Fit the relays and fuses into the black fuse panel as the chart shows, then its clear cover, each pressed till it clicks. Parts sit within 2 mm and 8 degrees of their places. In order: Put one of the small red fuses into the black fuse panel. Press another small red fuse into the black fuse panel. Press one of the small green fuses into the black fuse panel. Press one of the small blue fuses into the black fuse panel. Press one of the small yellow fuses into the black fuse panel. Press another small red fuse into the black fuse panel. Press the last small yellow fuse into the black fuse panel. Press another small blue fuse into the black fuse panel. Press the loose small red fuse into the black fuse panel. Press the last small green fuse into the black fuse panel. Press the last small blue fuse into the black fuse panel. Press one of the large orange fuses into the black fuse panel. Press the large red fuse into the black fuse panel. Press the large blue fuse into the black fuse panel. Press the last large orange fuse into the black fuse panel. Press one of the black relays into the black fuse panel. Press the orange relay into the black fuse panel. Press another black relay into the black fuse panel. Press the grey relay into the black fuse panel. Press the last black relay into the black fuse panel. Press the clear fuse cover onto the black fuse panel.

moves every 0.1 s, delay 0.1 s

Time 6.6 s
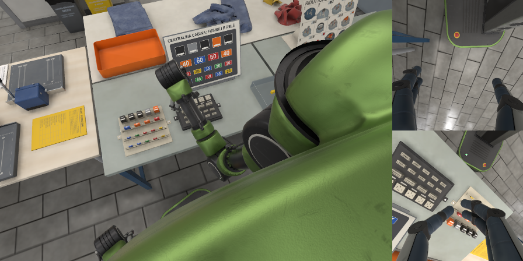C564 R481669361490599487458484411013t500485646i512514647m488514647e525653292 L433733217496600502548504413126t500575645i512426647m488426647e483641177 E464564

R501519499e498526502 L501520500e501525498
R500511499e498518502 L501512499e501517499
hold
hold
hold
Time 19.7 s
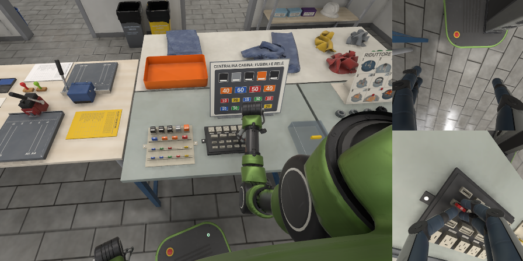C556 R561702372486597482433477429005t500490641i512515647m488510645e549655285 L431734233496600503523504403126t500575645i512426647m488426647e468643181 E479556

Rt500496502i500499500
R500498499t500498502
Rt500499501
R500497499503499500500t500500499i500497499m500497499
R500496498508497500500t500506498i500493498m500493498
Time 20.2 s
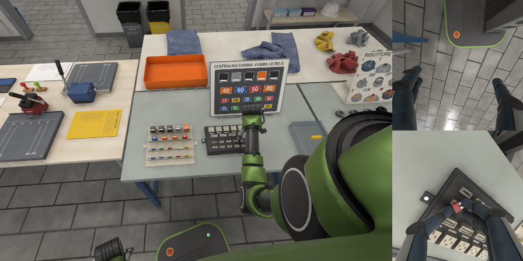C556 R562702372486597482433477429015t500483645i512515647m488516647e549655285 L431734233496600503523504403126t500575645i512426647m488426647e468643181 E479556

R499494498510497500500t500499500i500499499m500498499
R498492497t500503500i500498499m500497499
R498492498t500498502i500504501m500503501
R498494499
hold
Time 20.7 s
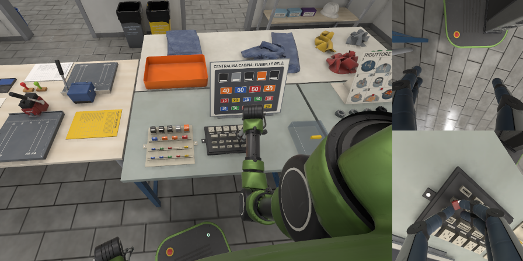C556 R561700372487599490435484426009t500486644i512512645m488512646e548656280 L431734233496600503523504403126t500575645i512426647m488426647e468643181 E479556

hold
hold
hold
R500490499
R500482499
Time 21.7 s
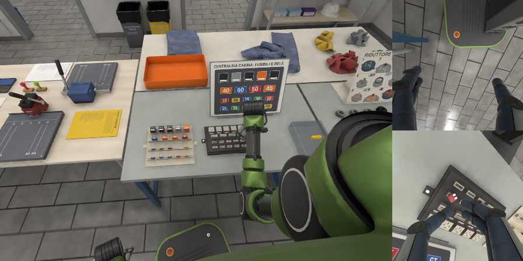C556 R559693372483598493428483433013t500484646i512514646m488514647e548656281 L431734233496600503523504403126t500575645i512426647m488426647e468643181 E479556

R489499497501523504500
R491500498502523504500
R492499499503523503500
R493499499503523503500
R493499499503523502500
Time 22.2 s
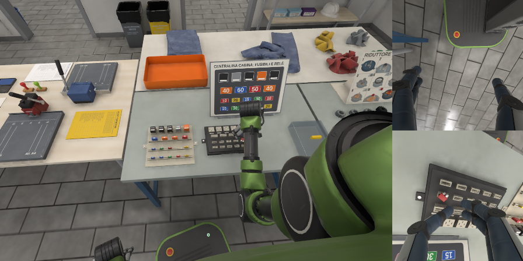C556 R555692371477597502411480459013t500484646i512514646m488514647e547656279 L431734233496600503523504403126t500575645i512426647m488426647e468643181 E479556

R495500500503523502500
R496500500504523501500
R498500500504523500500
R499499500505523500500
R501499500505523500500
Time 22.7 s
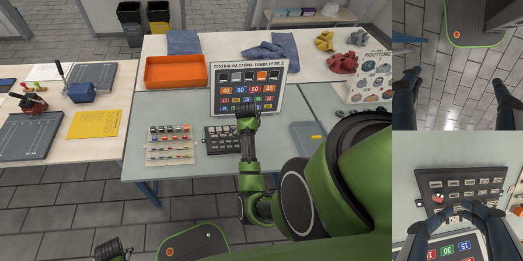C556 R553692372478596515403480489013t500484646i512514646m488514647e547656278 L431734233496600503523504403126t500575645i512426647m488426647e468643181 E479556

R502499500505522499500
R503500500505522499500
R503500501506522498500
R505500500507522498500
R506499500507522497500
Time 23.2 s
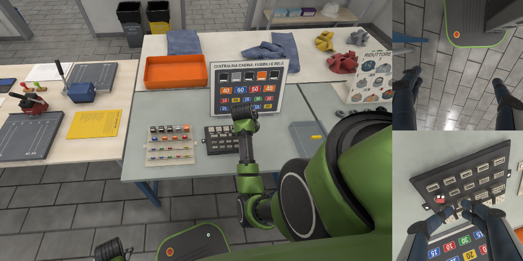C556 R554693372487595528404481519013t500484646i512514646m488514647e546656276 L431734233496600503523504403126t500575645i512426647m488426647e468643181 E479556

R507499499507522497500
R508499499507522497500
R509500498508522496500
R510500497508522496500
R510500496508521495500
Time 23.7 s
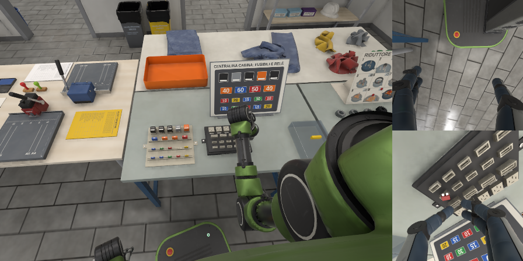C556 R558692373502592540413482546013t500484646i512514646m488514647e546657275 L431734233496600503523504403126t500575645i512426647m488426647e468643181 E479556

R511500496508521495500
R511500496508520495500
R510502496508517495500
R507508497505512497500
R504515498
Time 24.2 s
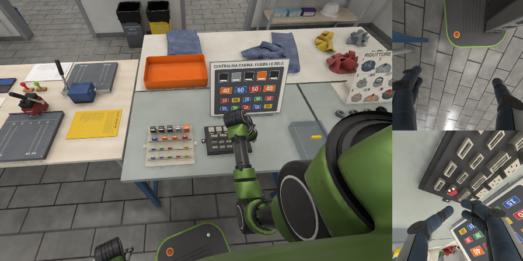C556 R563693371521586547428481566013t500484646i512514646m488514647e546657273 L431734233496600503523504403126t500575645i512426647m488426647e468643181 E479556

R501514499
R500510499
R500504499
hold
hold
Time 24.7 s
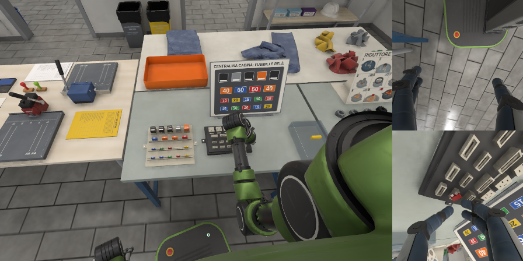C556 R563697371523585547430481569013t500484646i512514646m488514647e546657272 L431734233496600503523504403126t500575645i512426647m488426647e468643181 E479556

hold
Rt500492500i500506500m500492498
Rm500490496
Ri500507500m500490496
Rm500490495
Rm500490495
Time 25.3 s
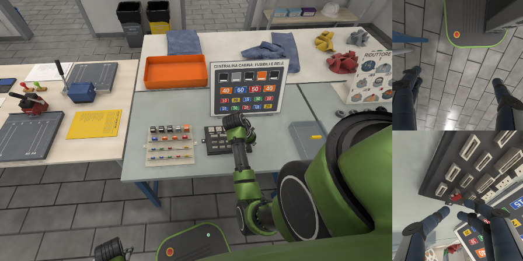C556 R563697371523585547430481569019t500476646i512521646m488504643e546657272 L431734233496600503523504403126t500575645i512426647m488426647e468643181 E479556

Rm500490495
Ri500501500m500491494
Rm500491494
Rm500491494
Rm500492493
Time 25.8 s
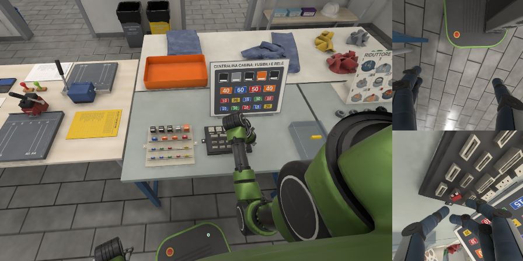C556 R563697371523585547430481569014t500476646i512523646m488490635e546657272 L431734233496600503523504403126t500575645i512426647m488426647e468643181 E479556

Rm500492493
hold
Rm500496495
hold
R500501500m500498496
R500504500500501500500m500498496
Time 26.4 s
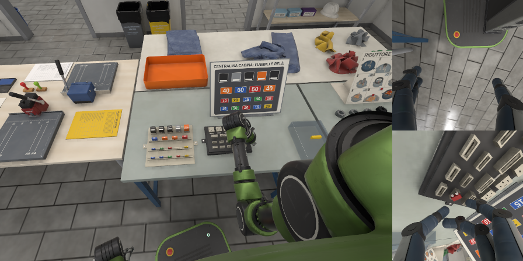C556 R563697371523585547430481569009t500476646i512523646m488481626e546657272 L431734233496600503523504403126t500575645i512426647m488426647e468643181 E479556

R500508500500502500500m500498496
R500512500m500498496
R500513501m500499496
R500510500m500499496
R500505500m500499496
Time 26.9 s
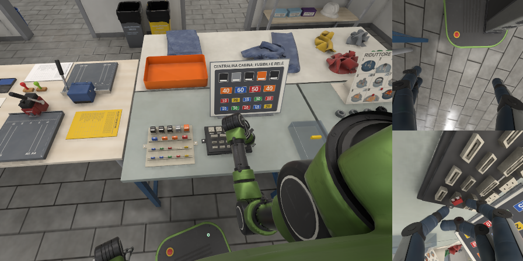C556 R563700371524585547431481570008t500476646i512523646m488479622e546657272 L431734233496600503523504403126t500575645i512426647m488426647e468643181 E479556

Rm500499496
Rm500499496
Rm500499496
Rm500499496
Rm500499496
Rm500499496
Rm500499496
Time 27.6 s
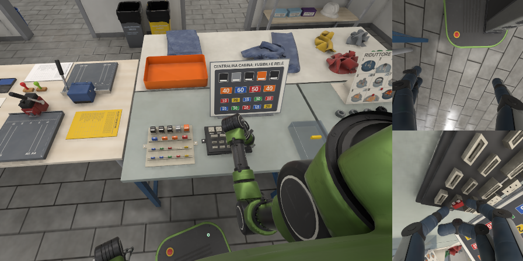C556 R563702372524585547431481570007t500476646i512523646m488478612e546657272 L431734233496600503523504403126t500575645i512426647m488426647e468643181 E479556

Rt500508500i500495501m500500497
Rt500507501i500494501m500500497
Rt500508500i500494500m500500496
Rt500509499i500492499
Rt500510498i500492498m500500496
Rt500509498i500492498m500500496
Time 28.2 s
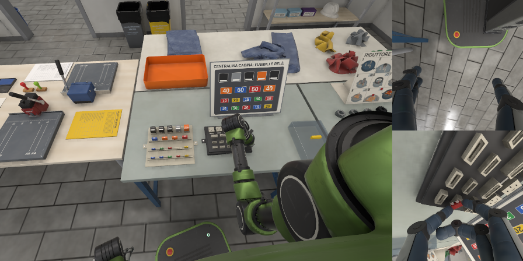C556 R563702372524585547431481570000t500484646i512516647m488477607e546657272 L431734233496600503523504403126t500575645i512426647m488426647e468643181 E479556

R499500500t500510498i500491498
Rm500500496
Rm500500496
hold
Ri500490496m500501496
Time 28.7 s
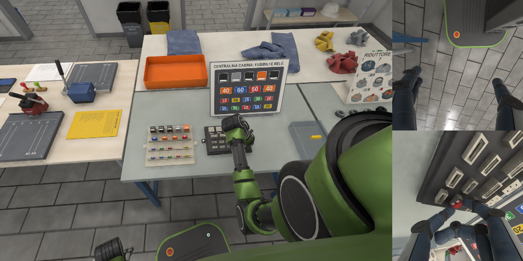C556 R563702372524585547431481570000t500487647i512516648m488478601e545657272 L431734233496600503523504403126t500575645i512426647m488426647e468643181 E479556

hold
hold
R499499500
R499497500
R499495500
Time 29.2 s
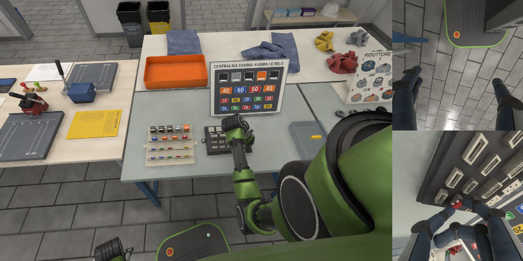C556 R563702372524585547431481570000t500487647i512516648m488479597e545657272 L431734233496600503523504403126t500575645i512426647m488426647e468643181 E479556

R499492500
R500490499
R500488499
R500489499
R500491499
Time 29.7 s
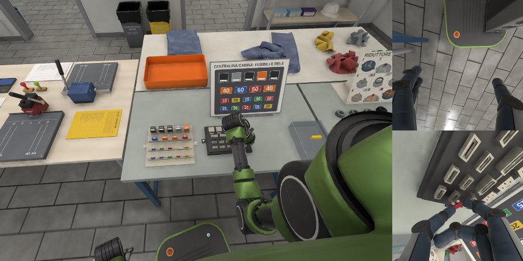C556 R563699372524585547431481570000t500488647i512517648m488479597e546657272 L431734233496600503523504403126t500575645i512426647m488426647e468643181 E479556

R500494500
hold
hold
hold
R499496499499498501500
R497493500498496502500
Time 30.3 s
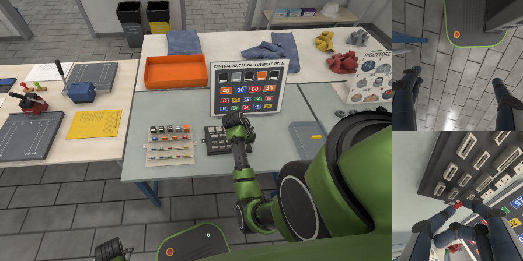C556 R563697372524585547431481570000t500488647i512517648m488479597e545657273 L431734233496600503523504403126t500575645i512426647m488426647e468643181 E479556

R493493501497492504500
R489495503495488507500
R486497503494483509500
R484498503493481510500
R483499502493479510500
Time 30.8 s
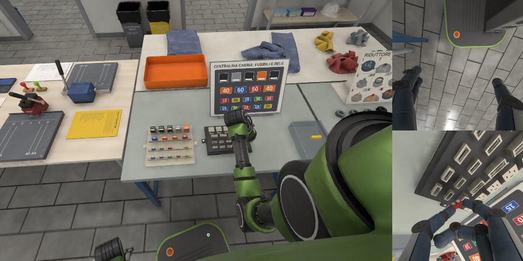C556 R561695372515588545426480564000t500488647i512517648m488479597e546657274 L431734233496600503523504403126t500575645i512426647m488426647e468643181 E479556

R483499502494478510500
R484499502495477510500
R484499501496477510500
R485499501496477509500
R486500500497477509500
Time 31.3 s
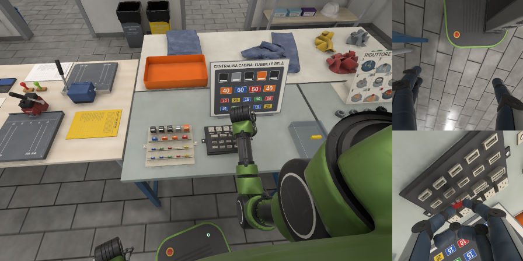C556 R552695374486592536412472538000t500488647i512517648m488479597e546656276 L431734233496600503523504403126t500575645i512426647m488426647e468643181 E479556

R487500500498477508500
R487500500498477508500
R488499500499477508500
R489499500500476507500
R491500499501476507500
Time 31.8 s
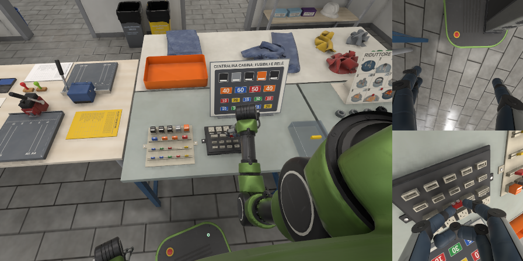C556 R546695374465590525408462510000t500488647i512517648m488479597e547656277 L431734233496600503523504403126t500575645i512426647m488426647e468643181 E479556

R492500499502476506500
R494500499503476506500
R495499500504476505500
R497499500505476505500
R498499501506476504500
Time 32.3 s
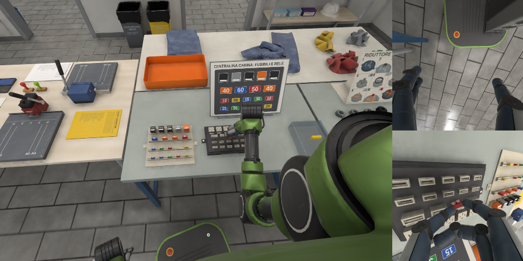C556 R543695373452587513413455481000t500488647i512517648m488479597e548656278 L431734233496600503523504403126t500575645i512426647m488426647e468643181 E479556

R499500502507477503500
R500499503508477503500
R502499503509477502500
R503499504510477502500
R505500505511478501500
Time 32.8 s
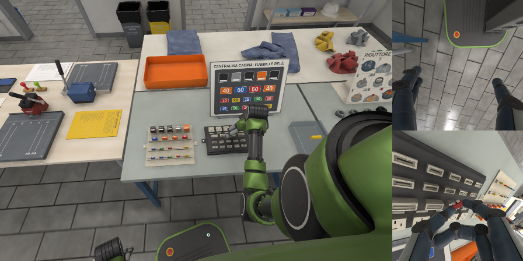C556 R542695374444583502429454446000t500488647i512517648m488479597e549656279 L431734233496600503523504403126t500575645i512426647m488426647e468643181 E479556

R506500506512478500500
R508499507513479499500
R509499508513479498500
R509499508513481498500
R509500508512484498500
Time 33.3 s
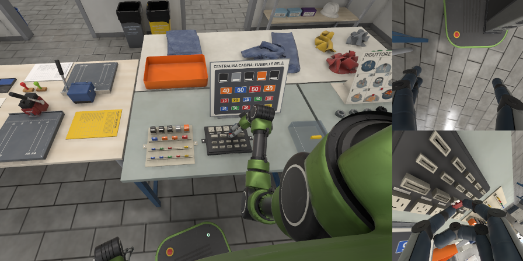C556 R545695377444583498451465420000t500488647i512517648m488479597e550656280 L431734233496600503523504403126t500575645i512426647m488426647e468643181 E479556

R507504507510488498500
R505508505507492498500
R503509502
R501508500
R500505499
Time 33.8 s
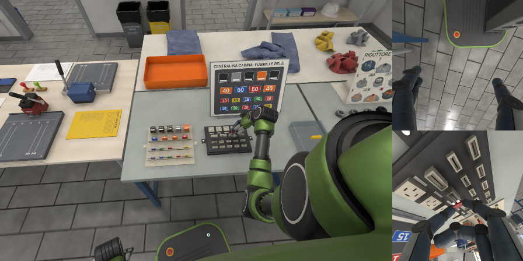C556 R548697380447585499465477409000t500488647i512517648m488479597e551655281 L431734233496600503523504403126t500575645i512426647m488426647e468643181 E479556

R500504499
hold
hold
hold
hold
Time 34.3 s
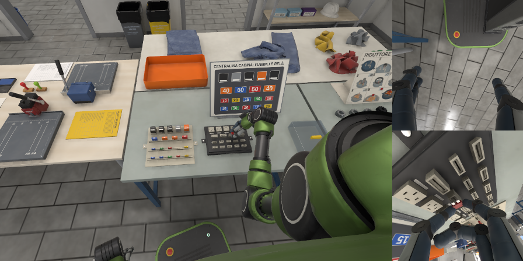C556 R548699380447585500465478409000t500488647i512517648m488479597e551655281 L431734233496600503523504403126t500575645i512426647m488426647e468643181 E479556

R499501499500500501500
R499503499
R499504500
R500503500
R500502500
R500502499
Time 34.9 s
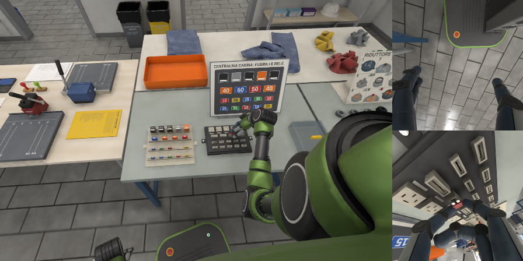C556 R548700380446584500465477409000t500488647i512517648m488479597e551655281 L431734233496600503523504403126t500575645i512426647m488426647e468643181 E479556

hold
hold
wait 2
Rt500494499i500504500
Rt500495498i500506500
Rt500495498
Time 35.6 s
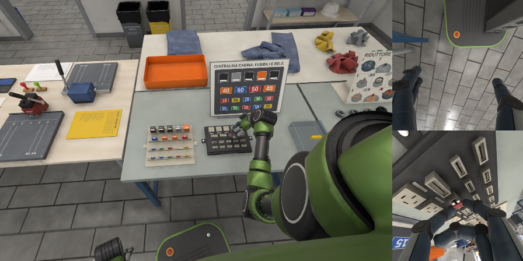C556 R548701380446584500465477409000t500487646i512518648m488479597e551655281 L431734233496600503523504403126t500575645i512426647m488426647e468643181 E479556

Rt500494499i500504500
Rt500492500i500500499
Rt500495501
hold
Rt500499501
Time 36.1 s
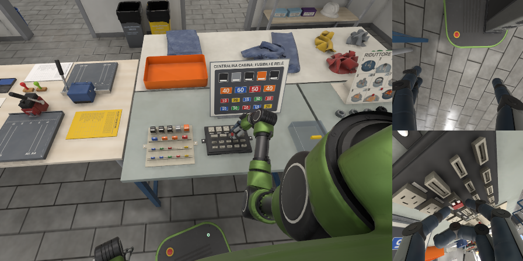C556 R548701380446584500465477409005t500478645i512522647m488479597e551655281 L431734233496600503523504403126t500575645i512426647m488426647e468643181 E479556

Rt500499501
Rt500498501
Rt500498501
Rt500497501
hold
Rt500496501
R499499499t500496500
R499498498501502500500
R498498497501504496500
R497497497501504490500t500498500
R496497497500503483500t500501499
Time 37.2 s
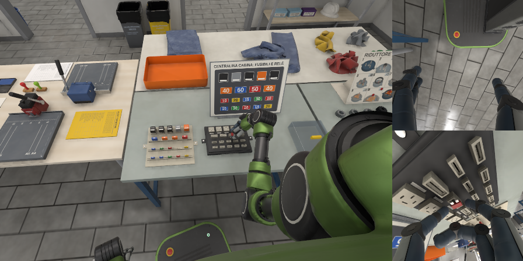C556 R547700379448586502462479410008t500475646i512521647m488479597e550656279 L431734233496600503523504403126t500575645i512426647m488426647e468643181 E479556

R496497498500502480500t500503500
R496498499499501479500
R496499499498500479500
R496499500498500479500
R496499500498500479500
